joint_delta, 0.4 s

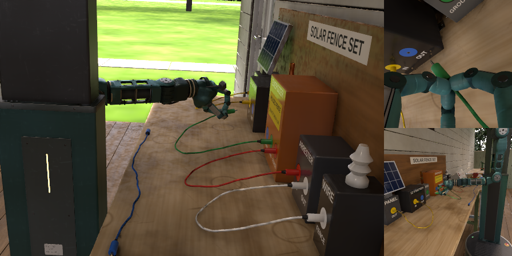R joints 69 -5 95 102 -6 76, 274 -449 87, 33 -71 -62, -31 54 -78, 1, tips 0 -5 133, 9 5 137, -9 5 137. Torso joints 759. Base. Camera -1057 -337 469, 95 0 -32, 2 -100 5

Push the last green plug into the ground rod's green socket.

R456549486599699412505t500511492i479488479m522488479 B500500500
